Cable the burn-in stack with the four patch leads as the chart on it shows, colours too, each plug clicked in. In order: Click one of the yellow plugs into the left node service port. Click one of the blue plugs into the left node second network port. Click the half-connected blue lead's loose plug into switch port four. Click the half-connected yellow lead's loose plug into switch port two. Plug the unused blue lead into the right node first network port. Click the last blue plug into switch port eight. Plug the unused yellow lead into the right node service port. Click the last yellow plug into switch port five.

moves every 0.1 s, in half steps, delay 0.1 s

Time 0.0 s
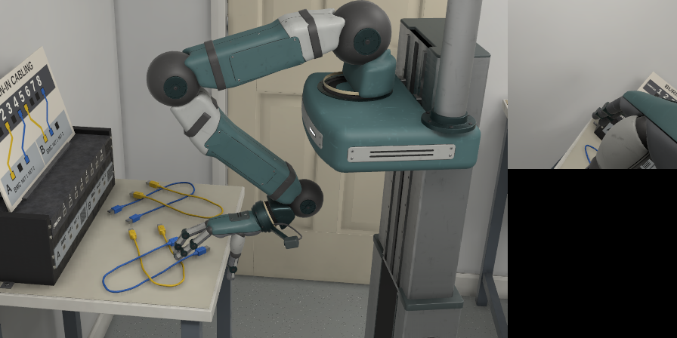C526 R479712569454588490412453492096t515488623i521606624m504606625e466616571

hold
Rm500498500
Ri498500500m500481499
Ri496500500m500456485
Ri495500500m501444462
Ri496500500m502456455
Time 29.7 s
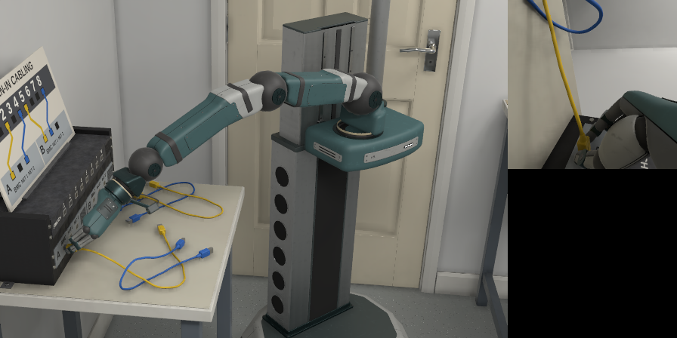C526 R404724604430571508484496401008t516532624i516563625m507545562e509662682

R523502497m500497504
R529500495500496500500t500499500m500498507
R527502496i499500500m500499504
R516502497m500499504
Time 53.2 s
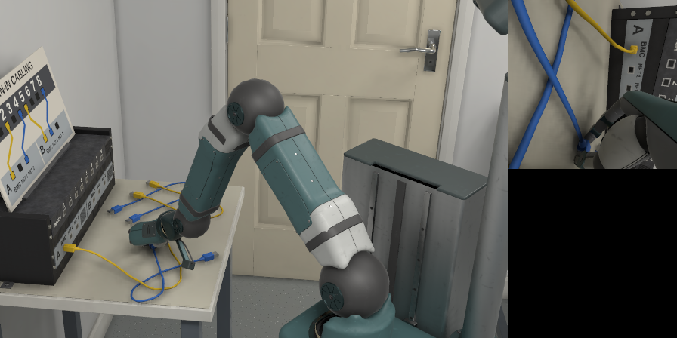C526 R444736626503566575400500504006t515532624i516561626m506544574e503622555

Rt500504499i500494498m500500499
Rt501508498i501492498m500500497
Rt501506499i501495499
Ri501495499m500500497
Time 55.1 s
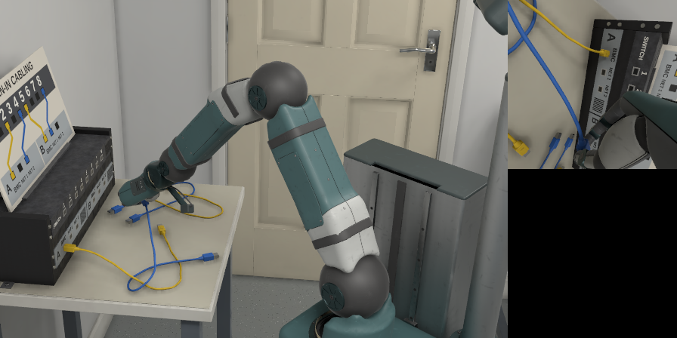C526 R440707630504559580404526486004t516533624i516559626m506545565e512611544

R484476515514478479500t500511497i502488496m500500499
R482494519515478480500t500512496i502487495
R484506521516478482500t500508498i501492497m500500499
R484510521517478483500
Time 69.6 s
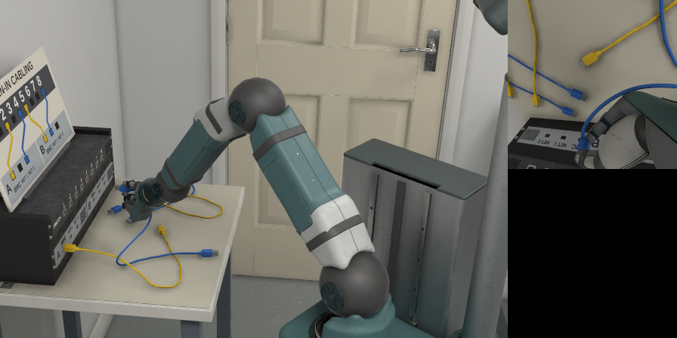C526 R428711643442495581483598494004t515533624i516559626m506545563e503622555

R492534468482496484500
R490540462479494481500
R490542462481494479500
R492542468483494483500
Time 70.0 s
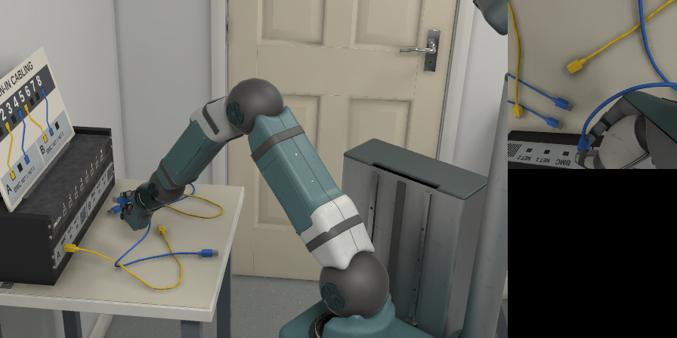C526 R427717638440509579493598483004t515533624i516559626m506545563e502622554

R496540475487496487500
R497534487492498493500
R498528494
R499516498
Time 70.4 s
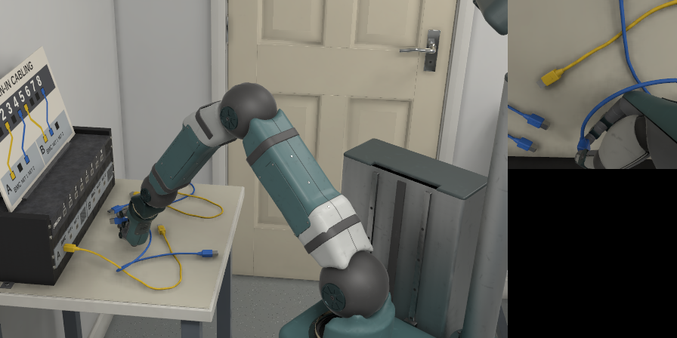C526 R426726632439523576503596474004t515533624i516559626m506545563e499624554

hold
R500500500
hold
hold
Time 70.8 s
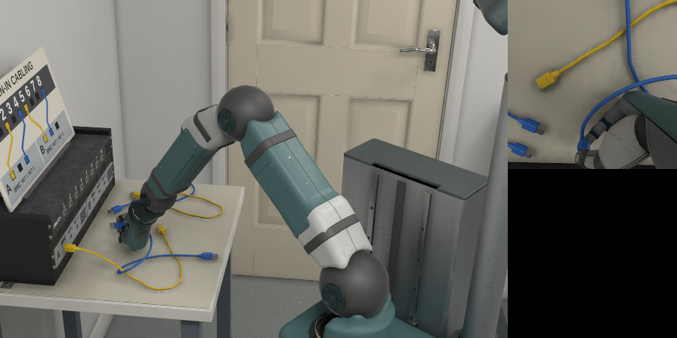C526 R426728632439523576504596474004t515533624i516559626m506545563e498625555

hold
Rt500507498i501492498
Rt500502500i500498500
Rt500498500i500501500
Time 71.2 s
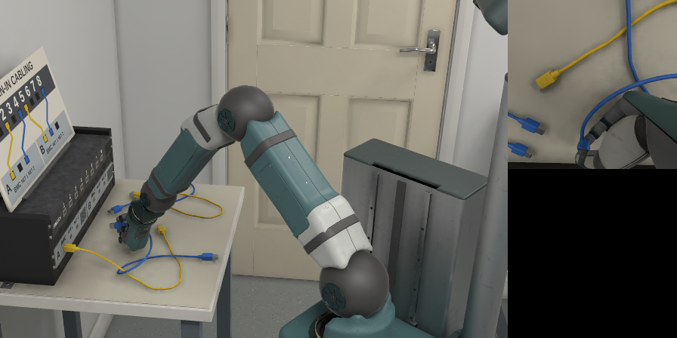C526 R426728632439523576504596474004t515533624i516559626m506545563e498625555

Rt500496500i500503499
Rt500494500i500507499m500500501
Rt500494500m500499505
Rt500498500i499504500m500499504
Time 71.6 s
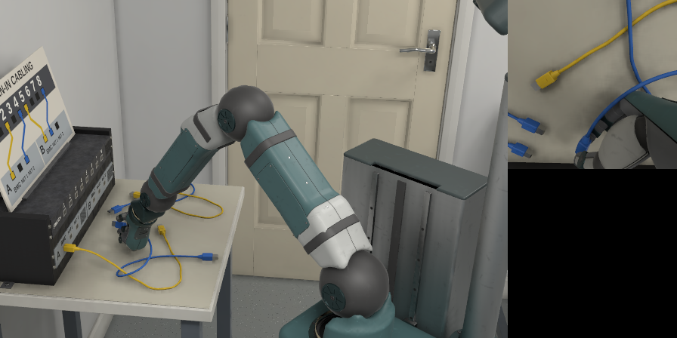C526 R426728632439523576504596474009t515530624i516562626m506545563e498625555

Rm500499507
Ri500499500
Rt500501500
Rm500501503
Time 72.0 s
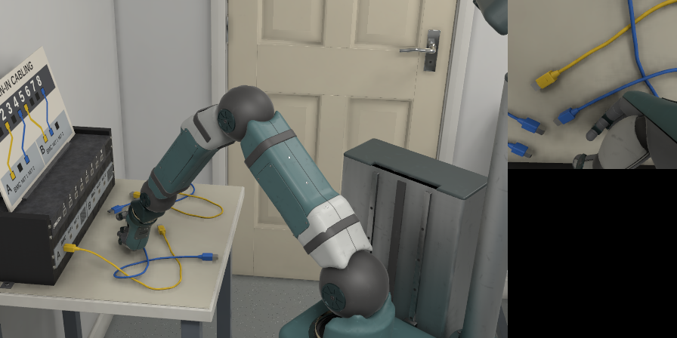C526 R426728632439523576504596474013t515528624i515567626m507543569e498625555

Rm500500502
Rm500500502
Rm500500502
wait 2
R500458497494508505500
R499422496487520513500
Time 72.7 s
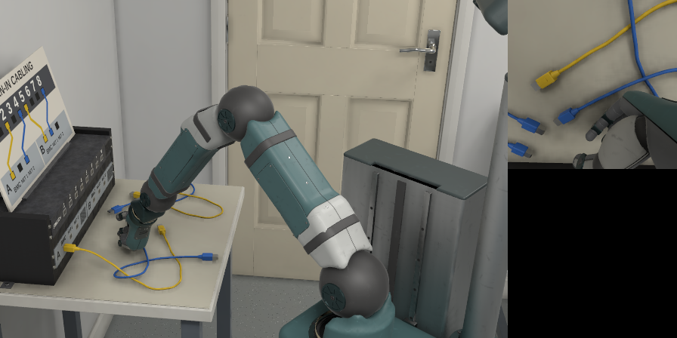C526 R426728632439523576504596474012t515528624i515566626m507544574e498625555

R498432491478532520500
R494464489472542525500
R492478491470548529500
R494478489468550531500
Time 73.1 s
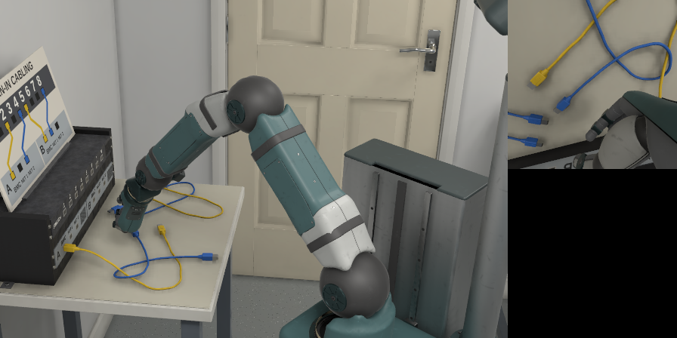C526 R426716631454528584483590461012t515528624i515566626m507544574e502619550

R494478489467550529500
R492480491469548528500
R494478492469548528500
R495478494469550528500
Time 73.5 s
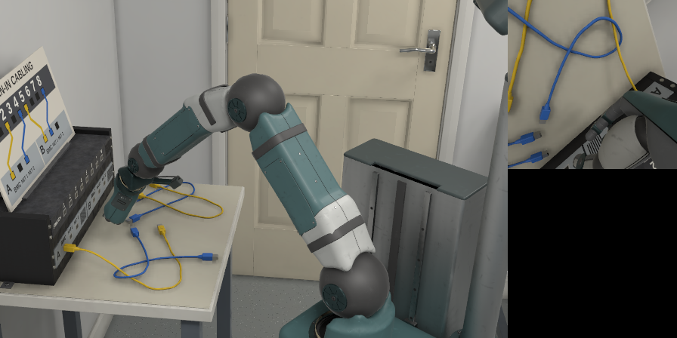C526 R426712629479542588448572454012t515528624i515566626m507544574e503617548

R495478494469550528500
R495478494469550528500
R496476495469552528500
R497478497469552528500
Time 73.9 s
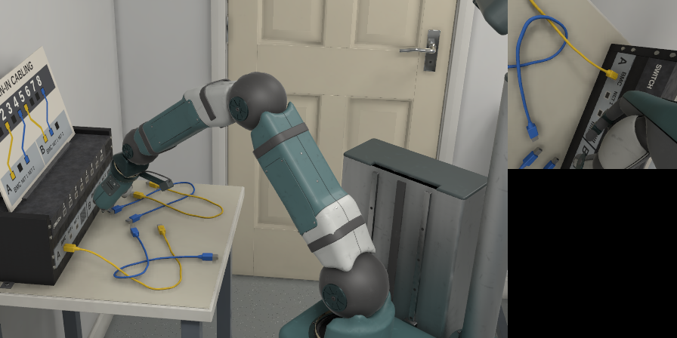C526 R425708628501561580420548465012t515528624i515566626m507544574e503616547

R497480497470552527500
R497480497470550527500
R499478498471552528500
R502480499471552528500
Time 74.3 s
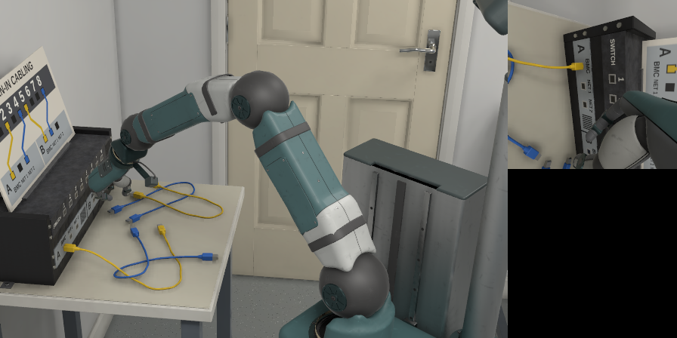C526 R426704626514579560403524491012t515528624i515566626m507544574e504616547

R502480499471552528500
R502480499470552527500
R502480499470552527500
R503482500474548526500
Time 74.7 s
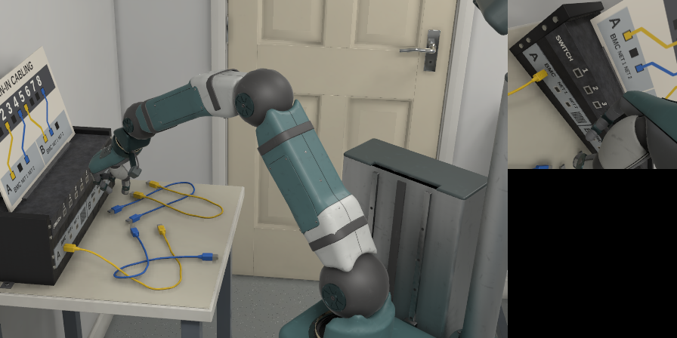C526 R426700625516591537403508522012t515528624i515566626m507544574e506615547

R503490500484530515500
hold
hold
R500500500500500500500
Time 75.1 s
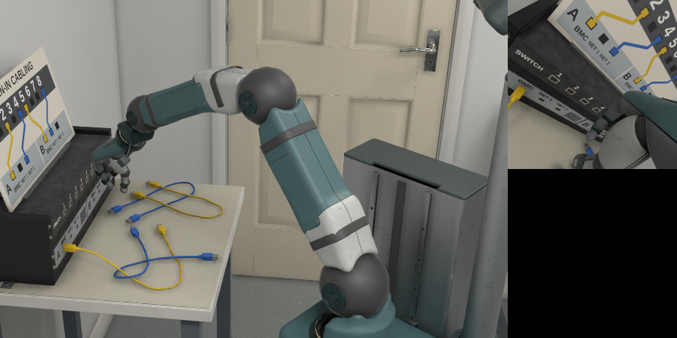C526 R426698624510598518412500548012t515528624i515566626m507544574e507614546

B498500502
B494500504
B490500508
B487500511
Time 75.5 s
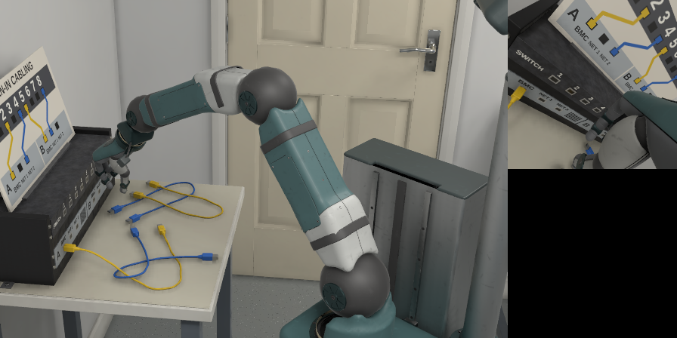C526 R426698624510598518412500548012t515528624i515566626m507544574e508614547

B483500514
B479500517
B475500520
R499500498 B471499523
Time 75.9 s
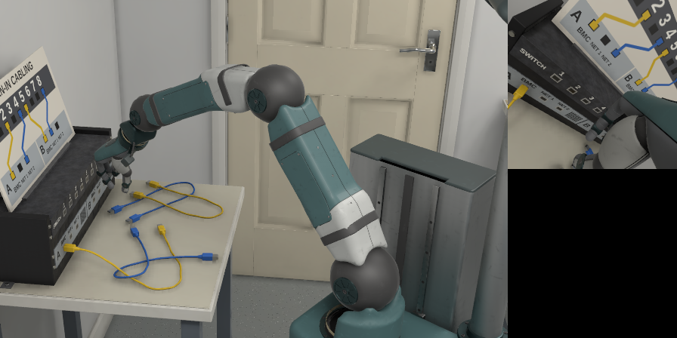C526 R427698625509598519411500545012t515528624i515566626m507544574e512614551

R499500498 B467499527
B464499528
B461499530
B457499534
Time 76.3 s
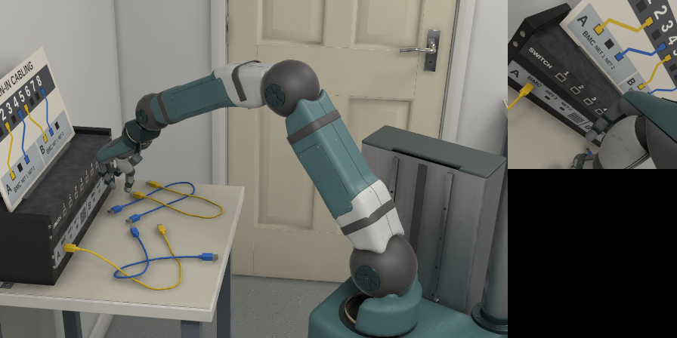C526 R428698625508598519407500537012t515528624i515566626m507544574e518614558

B453498537
B450498539
B448498540
R500500500 B446498542
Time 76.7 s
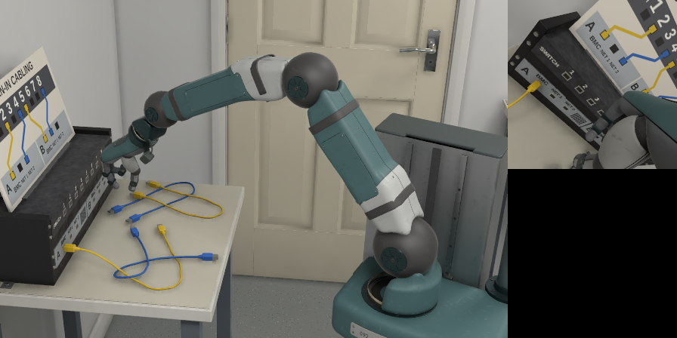C526 R430698626505598520403500526012t515528624i515566626m507544574e528614569

B442497545
B439497547
R500500500 B437497547
B435497550
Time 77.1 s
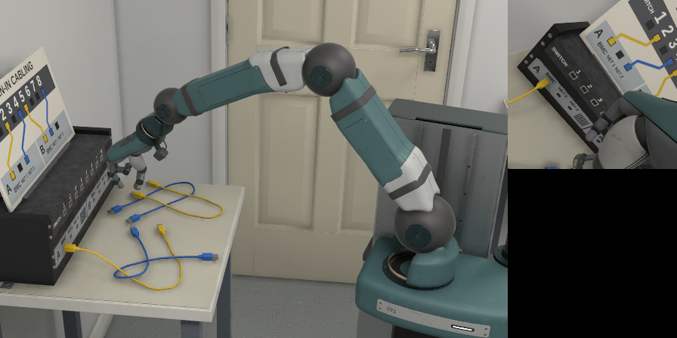C526 R433698627503598521401500513012t515528624i515566626m507544574e537614584

B434497552
B432496553
B430496555
B429496554
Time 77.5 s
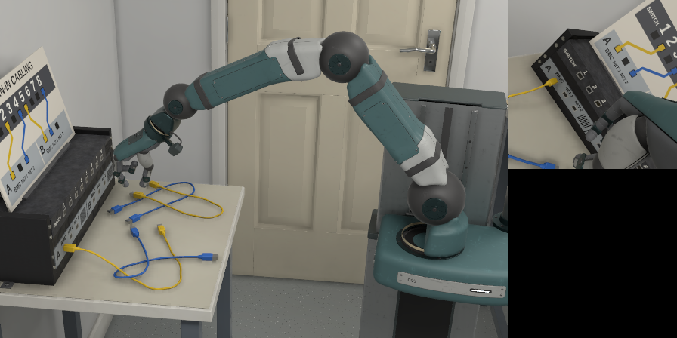C526 R436698629499598521400500497012t515528624i515566626m507544574e545614604

B428496555
B427496556
B426496557
B426496557
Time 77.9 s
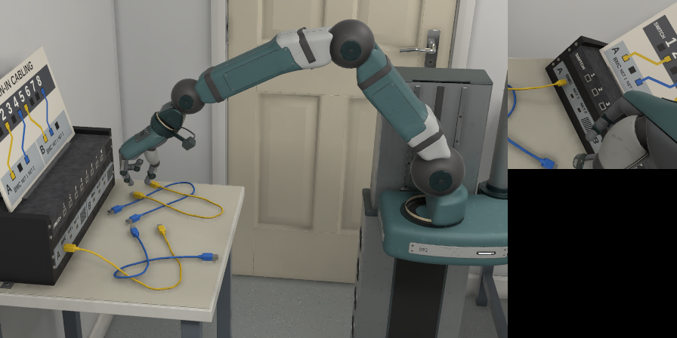C526 R438698632496598520402500479012t515528624i515566626m507544574e550614626

B425495558
B424495559
B425495557
B425496556
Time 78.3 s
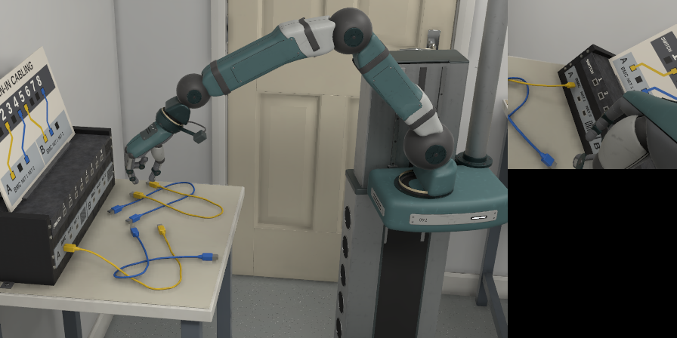C526 R440698635492598519408500462012t515528624i515566626m507544574e552614650

B426496556
B426495558
B428495557
B429496553
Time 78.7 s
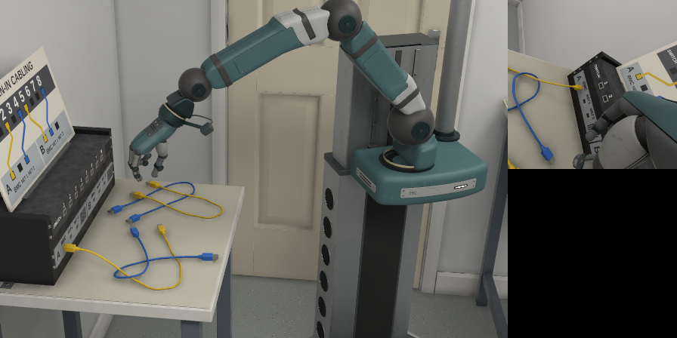C526 R442698639489598517416500446012t515528624i515566626m507544574e549614674

B430496551
B431496552
B433496551
B435497548
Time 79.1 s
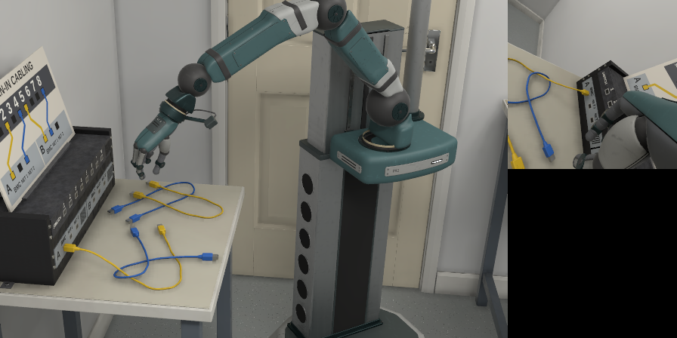C526 R442698643486598515427500432012t515528624i515566626m507544574e542614695

B436497546
B439497545
R500500500 B442497543
B444498540
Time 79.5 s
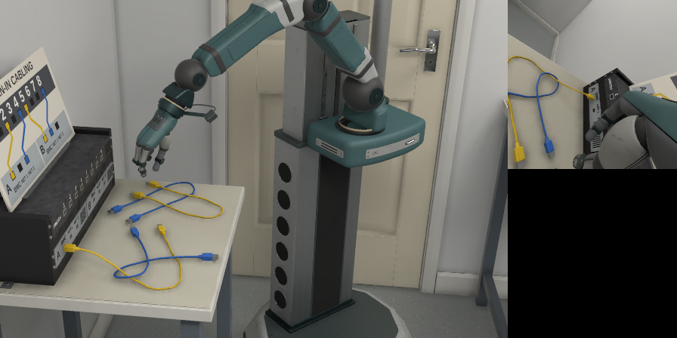C526 R442698646484598513438500422012t515528624i515566626m507544574e533614713

B447498538
B450498537
B453498535
B456499531
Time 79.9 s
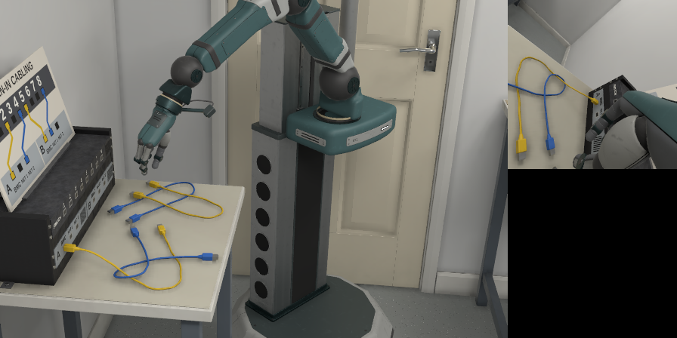C526 R442698649482598511449500414012t515528624i515566626m507544574e523614727

B459499529
B462499527
B466499524
R500500500 B470499520
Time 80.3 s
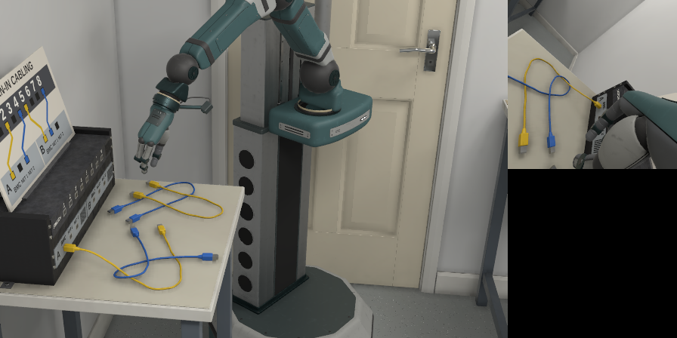C526 R441698651481598509457500410012t515528624i515566626m507544574e514614737

B473500518
R498500501 B477500515
B481500513
B485500512
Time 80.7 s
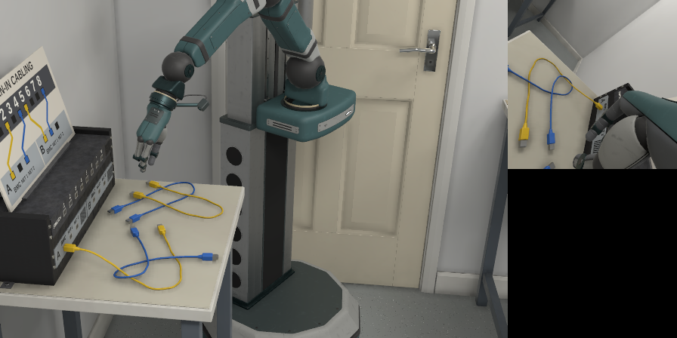C526 R440698653481598508463500407012t515528624i515566626m507544574e507614743

B489500509
B493500507
B496500505
hold
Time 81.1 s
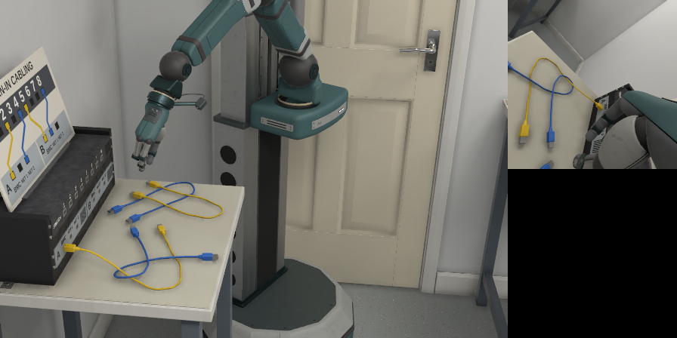C526 R439698654480598507465500406012t515528624i515566626m507544574e504614746

hold
R492516493490518490500 B500500500
R483534488481538479500
R477542488477544475500
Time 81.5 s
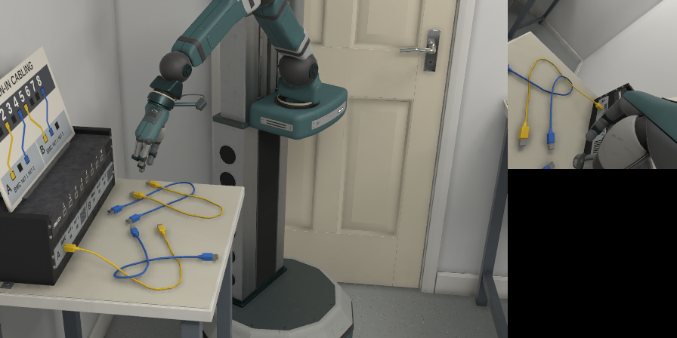C526 R439699653483598505460498408012t515528624i515566626m507544574e503615745

R477540485476544476500
R479540486476544476500
R480542488476544476500
R480544488474544474500
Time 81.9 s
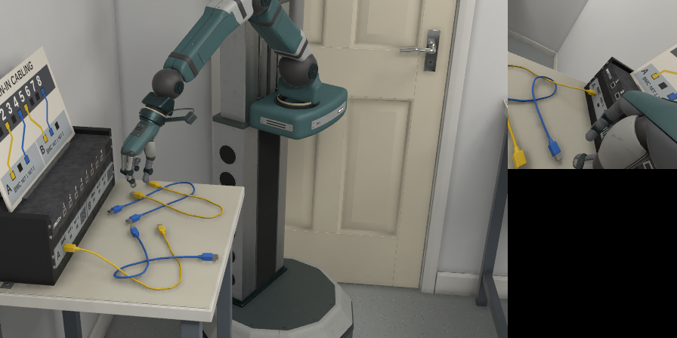C526 R435708650502600490432494427012t515528624i515566626m507544574e499620742

R481544489476542476500
R482552491478536479500
R487562493481530482500
R492562496487518490500
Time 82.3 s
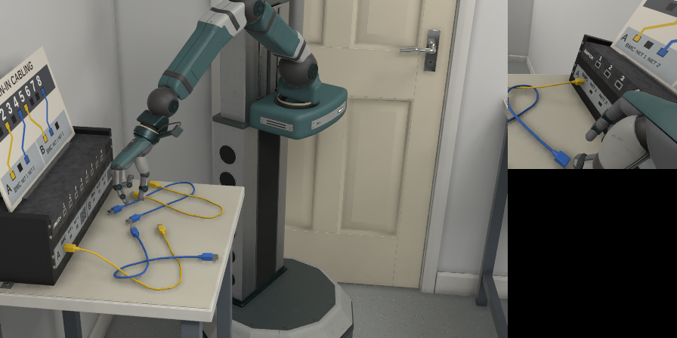C526 R431718646514594470412498452012t515528624i515566626m507544574e494625738

R497554500
R498532501
hold
hold
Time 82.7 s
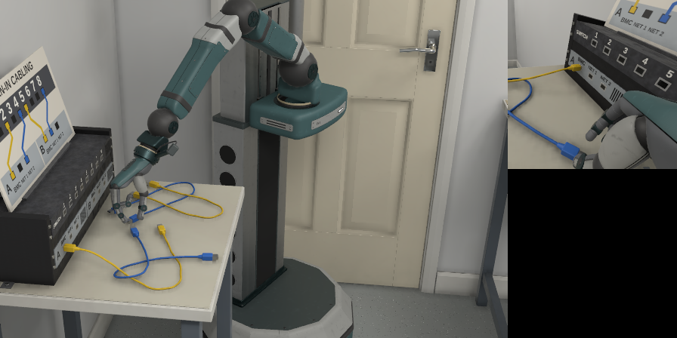C526 R430729645516592464408500460012t515528624i515566626m507544574e492630735

hold
hold
R508510481500498500500
R514522463500496500500
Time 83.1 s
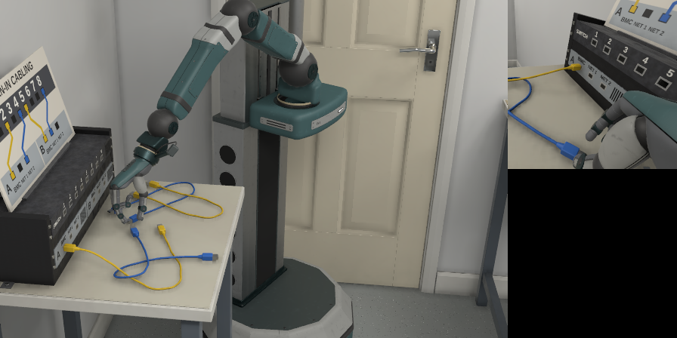C526 R430729645516592464409500460012t515528624i515566626m507544574e491630735

R511528473
R503526495
R498516504
hold
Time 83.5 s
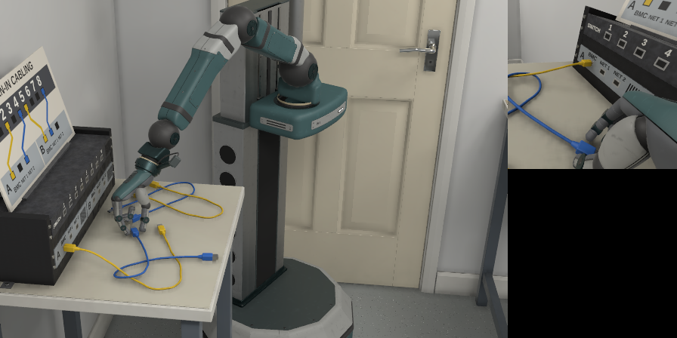C526 R432735641517592464409500458012t515528624i515566626m507544574e491635731

R502500499500500500500
hold
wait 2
Rt500505500i500494500
hold
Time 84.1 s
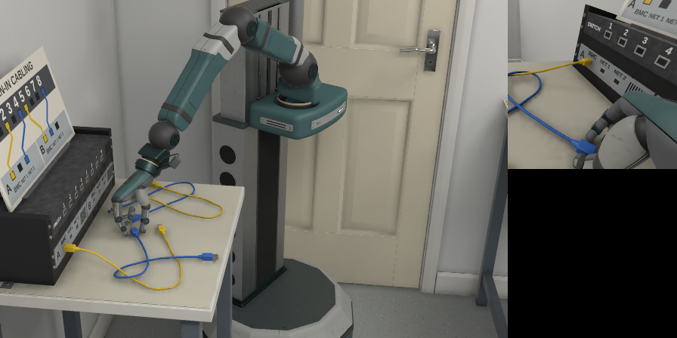C526 R432735641517592464409500458012t515528624i515566626m507544574e491635731

Ri500494500
Rt500504500i501494500
Rt500502500i500499500
Rt500503499i501495498
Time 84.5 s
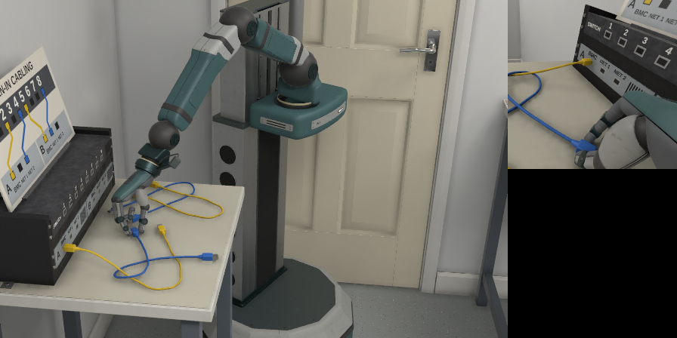C526 R432735641517592464409500458005t515532624i515560626m507544574e491635731

Rt500507498i501492497m500500498
Rt501510497i502489496m500500497
hold
Rt501511497i502490497m500500497
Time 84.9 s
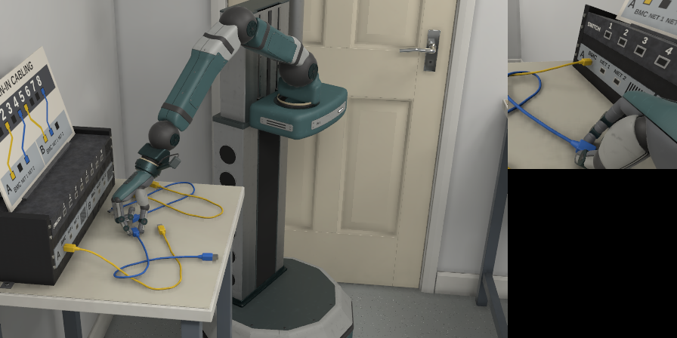C526 R432735641517592464409500458004t515533624i516558625m507544572e491635731

Rm500500497
Rm500500497
hold
Rm500500497
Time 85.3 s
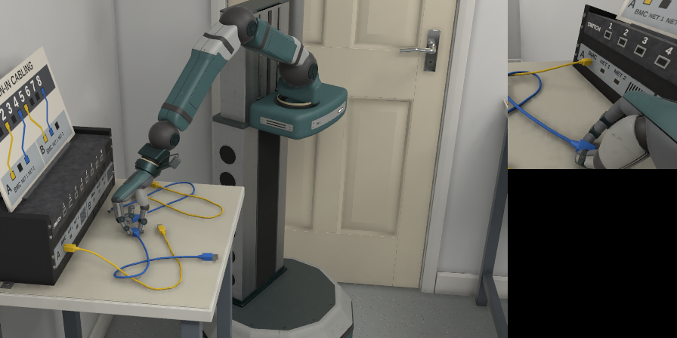C526 R432735641517592464409500458003t515533624i516558625m507544568e491635731

hold
hold
R498470501495506497500t502516494i502484494m500500497
R498442501492512493500t502521492i503479491
R500450503488518489500t502522492
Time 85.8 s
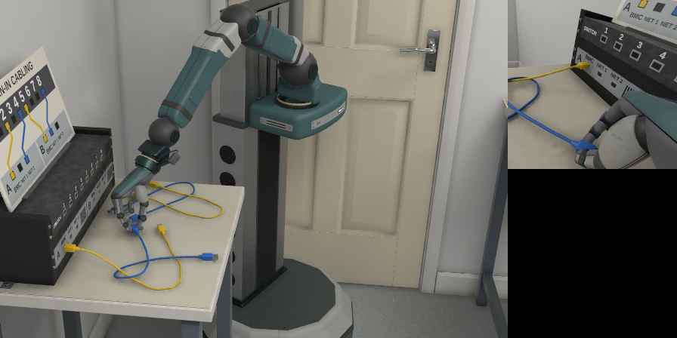C526 R432731641517591461408500461003t515534624i516558625m507544565e491634732

R500472503483524485500i504478491m500501499
R500484500479526484500t503521492
R500486500479526484500
R500486503481526482500
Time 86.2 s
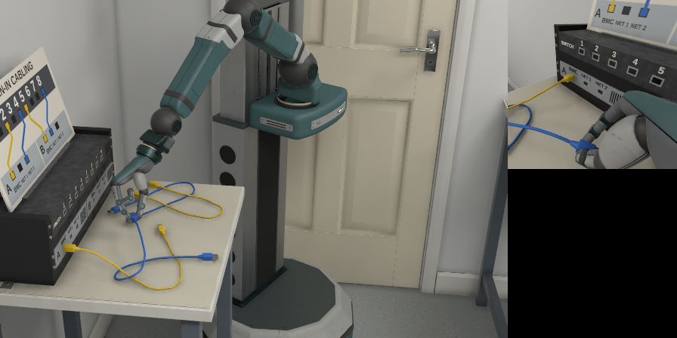C526 R432724641519583447403507477003t515534624i517558626m507545563e493629735

R500486503481526482500
R500486500479524484500
R501488502479524484500
R501488502481524482500
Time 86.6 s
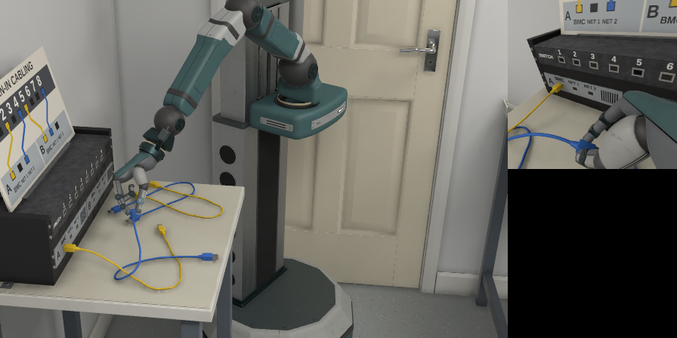C526 R432721640518572433402517492002t515534624i517558626m507545563e494627736

R501486502479524481500
R500486500478524482500
R500488500478522482500
R503488500479522481500
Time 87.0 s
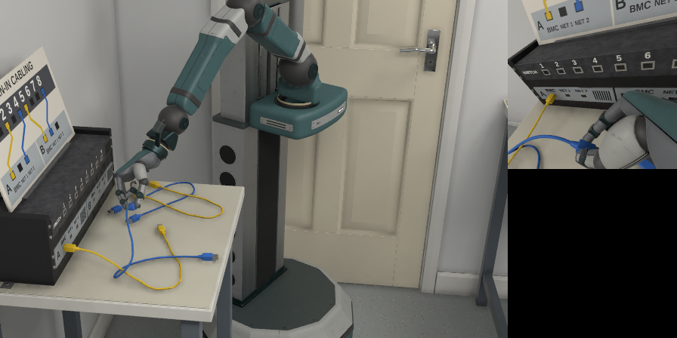C526 R432718640514558420405530506002t515534624i517558626m507545563e495626737

R503488500479522481500
R502490499479522481500t504521492m500500499
R503490497477522480500
R505490496477520480500
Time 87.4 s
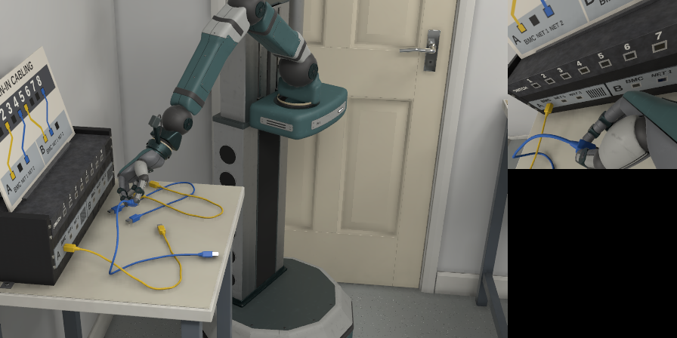C526 R432715639507543410412546515002t515534624i517558626m507545563e496625737

R506492495477520480500
R507494492477518480500
R508494491477518480500
R508492491475518479500
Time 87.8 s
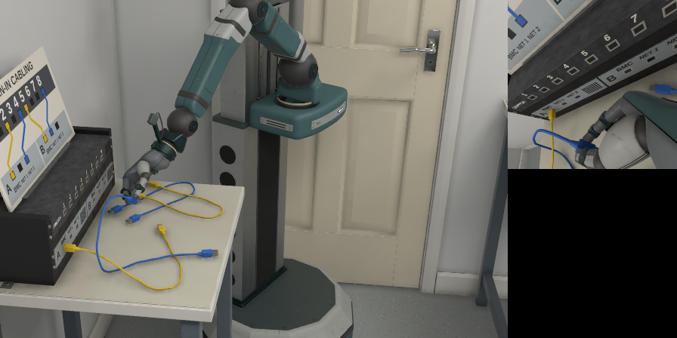C526 R433712638497524403425563518003t516534624i517558626m507545562e497624737

R507492492475518479500
R507494492475516479500
R508494491475516479500
R508494491477516478500
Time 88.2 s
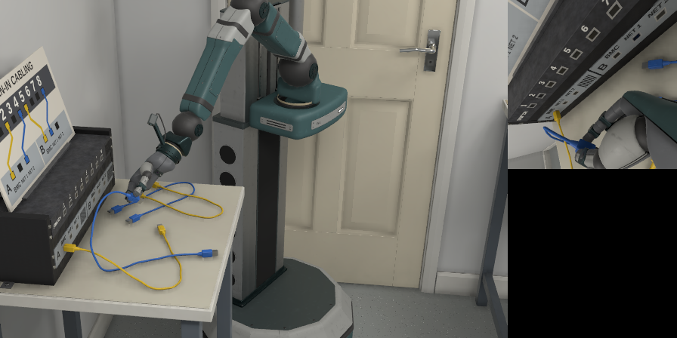C526 R434710636486507401439578514003t516534624i517558626m507545562e498625736

R508492491477516478500t504521492
R508492491477514478500
R508492491477514478500
R508492491476514476500
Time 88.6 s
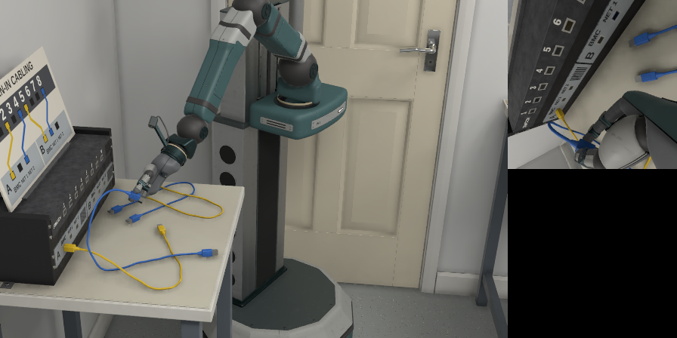C526 R435708634474493404455589506003t517534624i517558626m507545562e499625735

R510492490476514476500
R508492488476512476500
R507492489477512478500
R505496493486508486500
